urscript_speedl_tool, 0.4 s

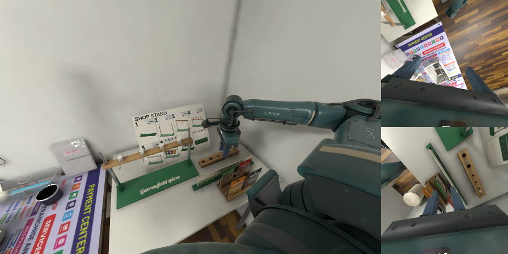R 139 394 377, 0 100 0, -8 0 100, 30. L -437 52 -17, 0 100 -1, -21 -1 -98, 110. Base. Head -35 35. Camera 605, 0 58 81, 100 0 0

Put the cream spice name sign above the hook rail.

speedl(in_tool([-0.094, 0.045, 0.100, 0.00, 0.01, -0.66]), a=5) # right
rq_move(186) # right
speedl(in_tool([0.000, 0.000, 0.000, 0.00, 0.00, 0.00]), a=5) # left
rq_move(0) # left
set_base([0.000, 0.000, 0.000])
set_head([0.00, 0.00])
